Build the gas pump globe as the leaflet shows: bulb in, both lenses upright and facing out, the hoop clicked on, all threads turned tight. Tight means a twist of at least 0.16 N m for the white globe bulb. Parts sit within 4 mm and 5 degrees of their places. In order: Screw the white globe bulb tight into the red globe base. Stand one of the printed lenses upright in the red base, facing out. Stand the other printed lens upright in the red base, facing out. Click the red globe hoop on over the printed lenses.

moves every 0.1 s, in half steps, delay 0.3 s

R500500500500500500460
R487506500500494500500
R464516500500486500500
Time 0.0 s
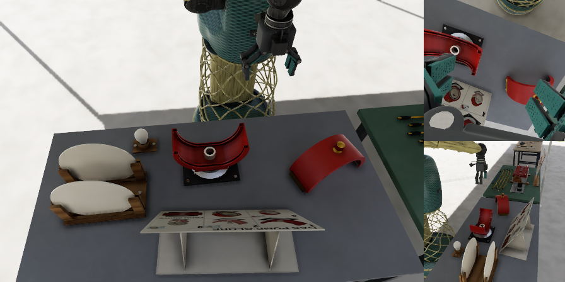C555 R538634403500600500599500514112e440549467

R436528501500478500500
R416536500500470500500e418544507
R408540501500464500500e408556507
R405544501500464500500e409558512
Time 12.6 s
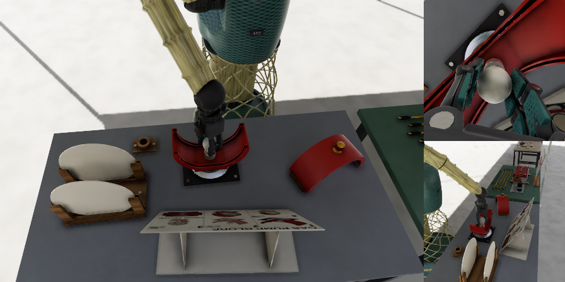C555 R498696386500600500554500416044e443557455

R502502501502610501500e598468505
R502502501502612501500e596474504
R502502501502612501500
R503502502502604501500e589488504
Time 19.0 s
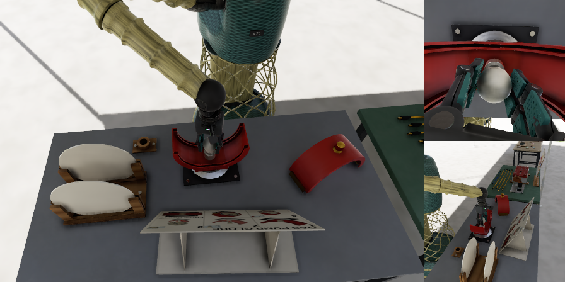C555 R499696386500600500401500516044e409590451

R497502500500604500500
R497502500500608500500e519468505
R497502500500608500500
R499502502500608500500e528464504
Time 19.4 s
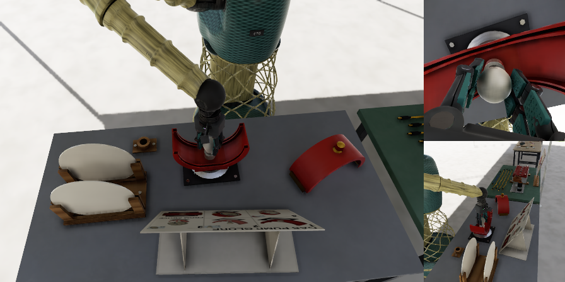C555 R498696386500600500416500554044e411588451

R500502500500608500500
R500502500500608500500e536460506
R500502500500606503500
R500502500502606501500e545456505
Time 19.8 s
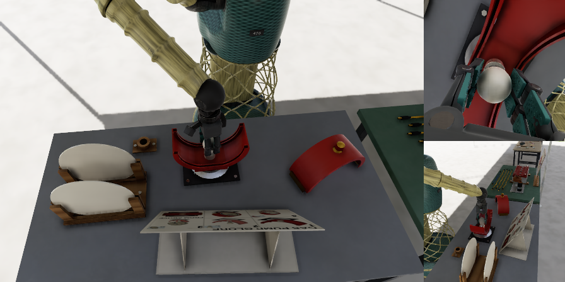C555 R498696386501600500470500596044e416580452

R500502500502606501500
R500502500502606501500e553454504
R500502500502606501500
R500502500502608501500e565454505
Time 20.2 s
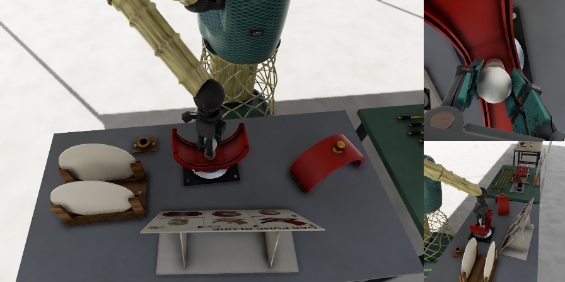C555 R498697386501600500556500583044e424571453

R500502500502606501500
R500502500500606500500
R500502500500606500500e578458505
R500502500502608501500
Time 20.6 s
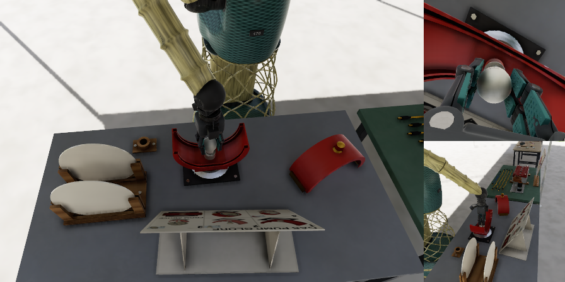C555 R498697386500600500598500518044e437561455

R500502500500606500500
R500502500500604500500e585470506
R500502500502606501500
R500502500502606501500
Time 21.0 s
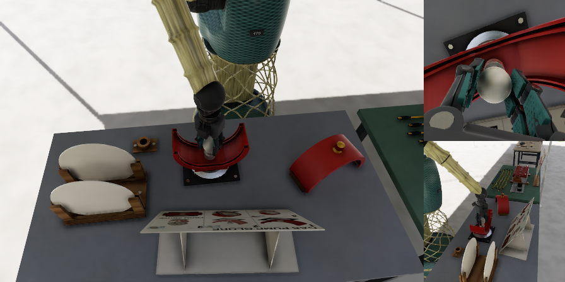C555 R498697386500600500582500442044e453551456

R500504500502606501500e591482508
R500504500500606503500
R500504500502606501500e590490505
R502504501502606501500
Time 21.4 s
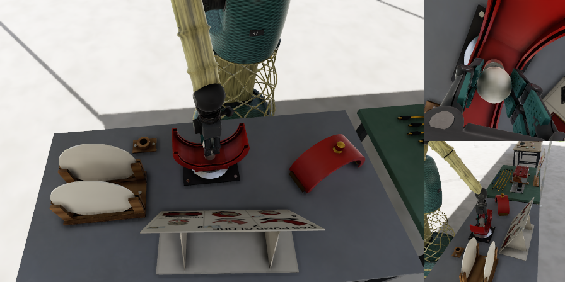C555 R498697386501600500517500401044e471545458

R502504501502606501500e587500502
R502504501503606502500
R502504501503606500500
R502504501503604500500e584512503
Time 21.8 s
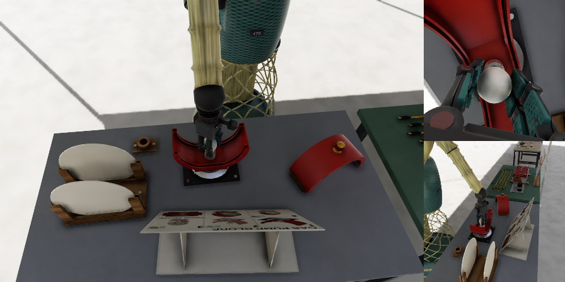C555 R498697386501600499441500419044e490543459

R502504501503596500500
R502504501503588500500
R502504501501566498500e568518500
R502504501500532500500
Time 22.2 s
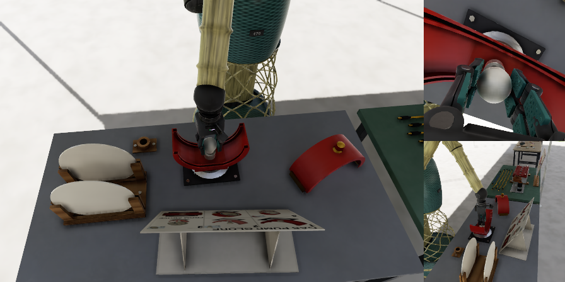C555 R498697386500600499401500485044e508544461

hold
hold
R500500500500500500500
hold
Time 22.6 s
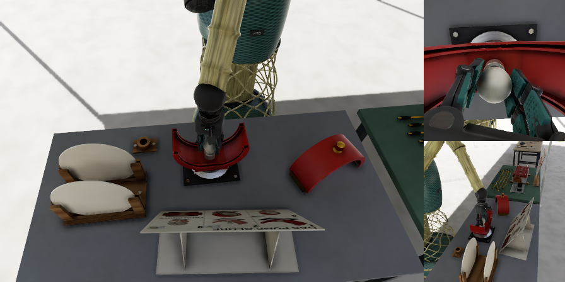C555 R498697386500600500403500523044e522547461

hold
R500500500
R500500500500500500500
hold
hold
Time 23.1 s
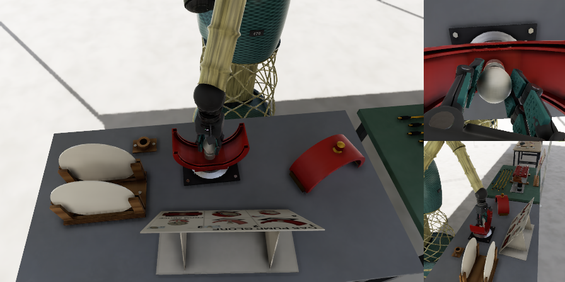C555 R498697386500600500403500524044e522548461

hold
R500500500500500500511
hold
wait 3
R502500501500470500500
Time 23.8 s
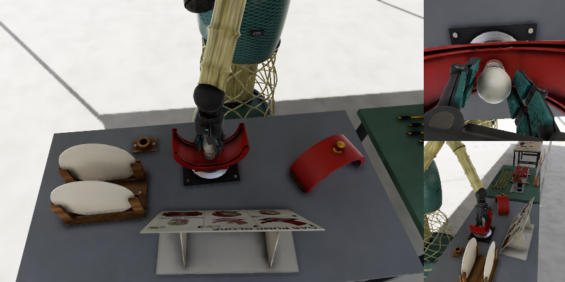C555 R498697386500600500403500524055e522548461

R502502501500426500500
R499502502500402500500e418482494
R499502502500396500500
R500500500500394500500
